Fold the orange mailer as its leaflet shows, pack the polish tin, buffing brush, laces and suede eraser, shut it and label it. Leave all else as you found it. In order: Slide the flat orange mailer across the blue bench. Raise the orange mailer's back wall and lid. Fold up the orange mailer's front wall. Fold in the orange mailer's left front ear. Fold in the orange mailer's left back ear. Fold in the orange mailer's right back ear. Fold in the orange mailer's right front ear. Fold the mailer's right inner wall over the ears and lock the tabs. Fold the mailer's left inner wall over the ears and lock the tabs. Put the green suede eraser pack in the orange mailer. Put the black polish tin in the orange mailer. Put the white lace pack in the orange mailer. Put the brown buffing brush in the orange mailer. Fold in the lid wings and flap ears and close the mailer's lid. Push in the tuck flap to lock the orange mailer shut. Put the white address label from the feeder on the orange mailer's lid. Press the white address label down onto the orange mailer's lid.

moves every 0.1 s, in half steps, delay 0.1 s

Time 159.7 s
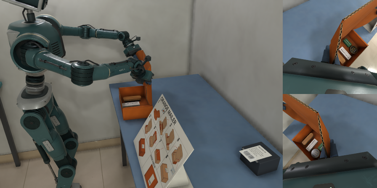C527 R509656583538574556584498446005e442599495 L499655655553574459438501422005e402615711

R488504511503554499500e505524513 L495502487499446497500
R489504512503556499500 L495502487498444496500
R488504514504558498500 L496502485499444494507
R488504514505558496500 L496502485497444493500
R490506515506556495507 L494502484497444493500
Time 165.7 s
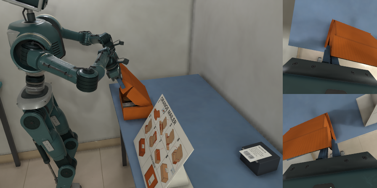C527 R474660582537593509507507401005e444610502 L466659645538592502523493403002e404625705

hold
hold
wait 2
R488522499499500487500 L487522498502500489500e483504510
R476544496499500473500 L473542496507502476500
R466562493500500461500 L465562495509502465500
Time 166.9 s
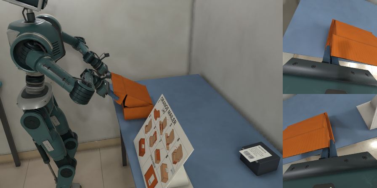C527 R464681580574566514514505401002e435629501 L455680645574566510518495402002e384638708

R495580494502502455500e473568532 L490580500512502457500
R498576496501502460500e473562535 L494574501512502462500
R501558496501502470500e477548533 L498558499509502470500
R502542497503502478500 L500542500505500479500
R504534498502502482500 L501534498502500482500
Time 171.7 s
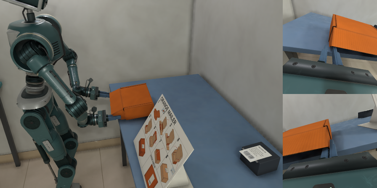C527 R466705580599497516516502401002e423653520 L444705644595529510511499401016e371652700

L491496530500518514500e497452551
L497492544500524514500e496434565
L498488545500524514500
L503482531500518514500
L514468519501510513500
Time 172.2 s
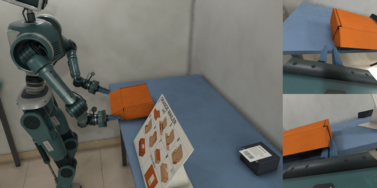C527 R466705580599497516516502401002e423653520 L443703652591540495494500400016e370640711

L524452507500502514500
L537434496499496519500
L550428483496492527500e548468508
L561444464489490534500e572480494
L569462448480490540500e592488476
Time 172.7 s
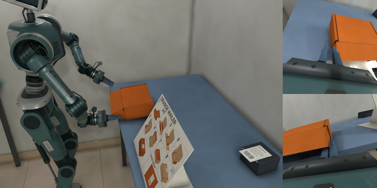C527 R466705580599497516516502401002e423653520 L454687650581558495497495400016e378629716

L577472434476488546500e608492460
L580478426472486551500e617486447
L584486417473492557500
L583496414475498558500
L575506418477506555500
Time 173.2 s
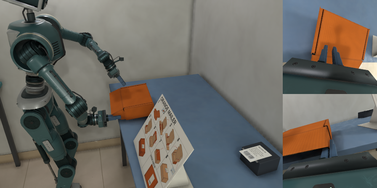C527 R466705580599497516516502401002e423653520 L474682632551585486512477403016e402626705

L560510430480510547500
L538512451487510533500
L520514475492506519500
L508510491
L503504499499500502500
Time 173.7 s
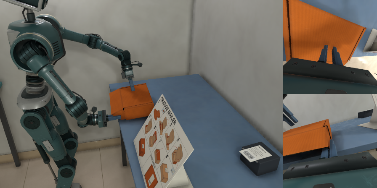C527 R466705580599497516516502401002e423653520 L486684619522594472514469406016e420624686

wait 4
L500502500
hold
hold
L503516499
L503528499499500502500
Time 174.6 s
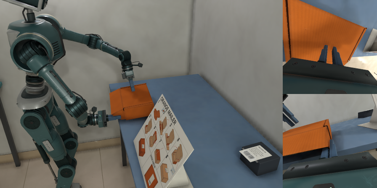C527 R466705580599497516516502401002e423653520 L486686619522594472514469406016e420625685

L501536498
R500504500502500501514 L501536498
L500536500
R496504499501500506500 L496540499
R483500496500498514500 L497534501
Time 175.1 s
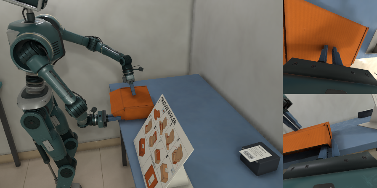C527 R466706580599498516516502401016e423653520 L487691618522593472514468406016e419628683

R466504493495498525500
R450506492491496535500
R444504490490496539500e506478456
R459502489491496530500
R482500488494494520500
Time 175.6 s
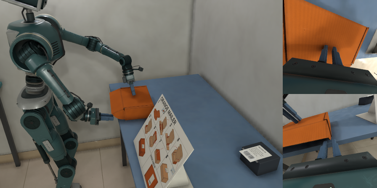C527 R454706578595526518519500402016e424648510 L487691618522593472514468406016e420628683

R501498474495486514500
R510494461495478514500
R514490459495476514500
R515486464497480515500e514436444
R516476480497486512500
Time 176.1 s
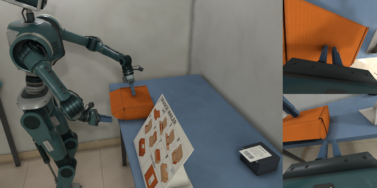C527 R455704569586539532535500406016e426635495 L487691618522593472514468406016e420628683

R521464495497494512500
R528446509494500515500
R531434521493504517500e523454494
R521446536494508515500e530474516
R505466552497510512500e534502543
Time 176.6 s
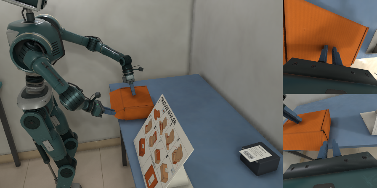C527 R460690572580551530535500406016e431624492 L487691618522593472514468406016e420628683

R484488576498514511500e536534578 L496534499501500503500
R472502597498516511500e530558608
R463510610498518511500e519570632
R461510609496520509500e507566635
R468506592497516508500e496550616
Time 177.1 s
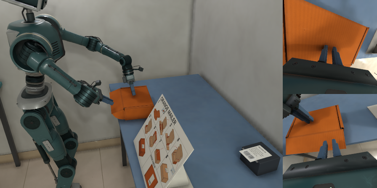C527 R454689594579558518522500403016e438634513 L487691618521594472514469406016e420628683

R476506566498512506500e491532581
R489504534
hold
hold
hold
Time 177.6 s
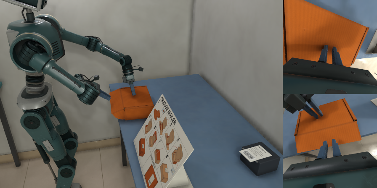C527 R449690606578561512515500401016e437642531 L487691618521594472514469406016e420628683

hold
R504502501
R507504500
hold
hold
R504502501
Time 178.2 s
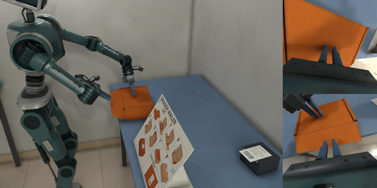C527 R450690606578561512515500401016e437642531 L487691618521594472514469406016e420628683

hold
R504504501
R508512510
R513524523
R517530531
R517532531
R517530524
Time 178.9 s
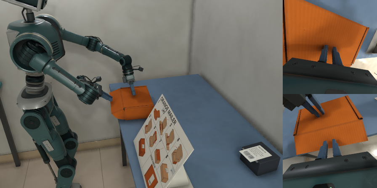C527 R452694611578561512515500401016e435644536 L487691618521594472514469406016e420628683

R516528516501500503500
R518530510e499502512
R524536507502500501500e499502509
R530536506e498502506
R535532505e498502506
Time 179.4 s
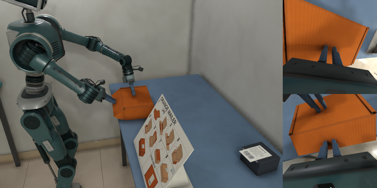C527 R456701614578561512515500401016e435645538 L487691618521594472514469406016e420628683

R540528505e501498506
R546526507e503496507 L496534499
R549520507e505494506
R551506503e508492506
R539502503
